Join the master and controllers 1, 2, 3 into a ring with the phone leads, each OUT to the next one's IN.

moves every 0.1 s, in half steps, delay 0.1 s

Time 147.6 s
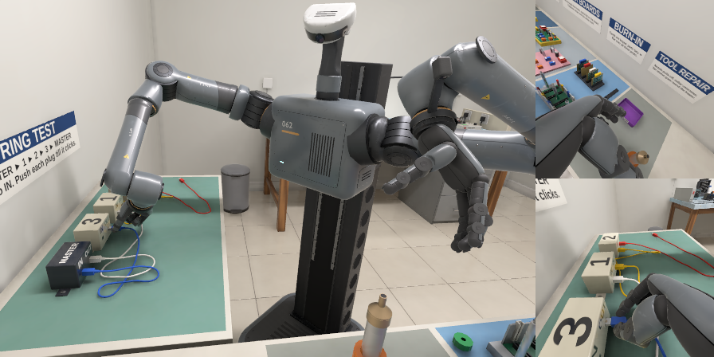C521 R399617448439579492510518598001t517532624i524556625m506544568r487542561e422520489 L556546346441562449420460545096t517513622i529394623m506393625r482393621e644536399

Rt503509498i499491497m500500498
R496502500500502500500t503513496i499487495
R497502497496504500500t505524491i498476488
R497500497492508501500t506536483i497465479r500500499
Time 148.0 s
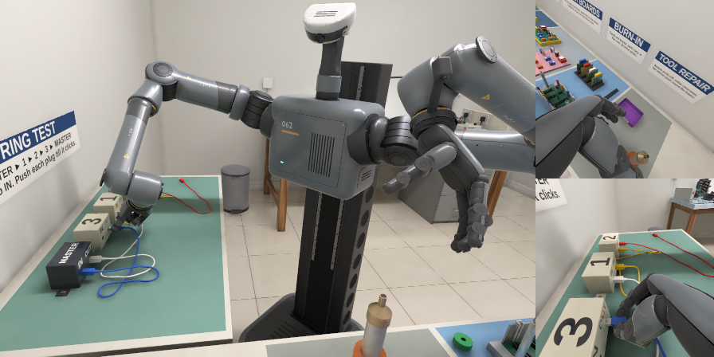C521 R399617448439579492510518598001t516532624i524556625m506544567r487542560e422520489 L556546346441562449420460545096t517513622i529394623m506393625r482393621e644536399

R494500496489512500500t507538481i497463476m500501499r500501498
R492502495489514498500i497463476m500501498
R488502492487514499500t510536482r500501498
R485502489487516499500m500500498
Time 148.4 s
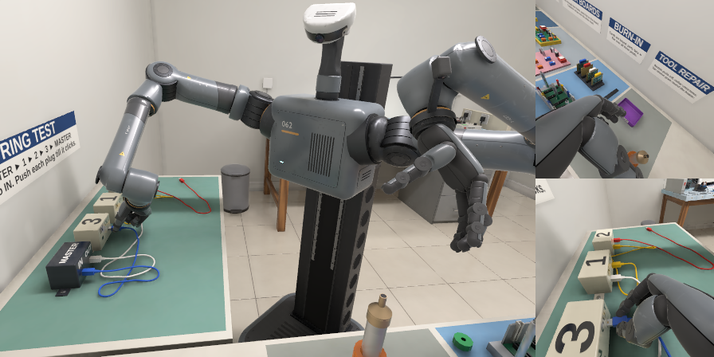C521 R399617448439579492519524595000t513536623i524555625m506545565r487542558e422521491 L556545347441562449420460545096t517513622i529394623m506393625r482393621e644536399

R480502486487516499500
R477502485487514499500
R474502486489510500500
R469504486491506499500t514532484 L497502499
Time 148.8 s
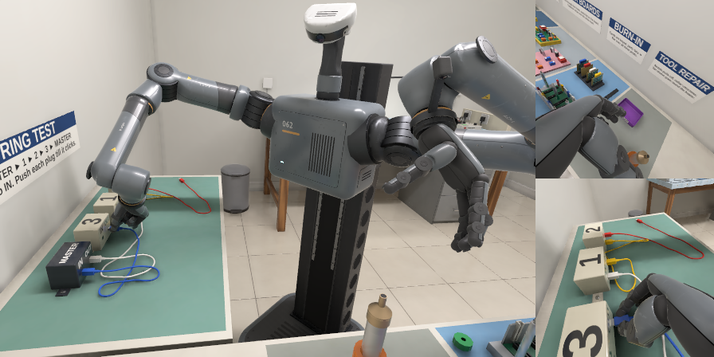C521 R397617447439579493531532590000t511538622i524556625m506545564r486543557e422521493 L556545347440562449420460545096t517513622i529394623m506393625r482393621e644536399

R472506487t511532484 L497502497
R479506489498498501500
R489506493506488504500
R497506497514478503500
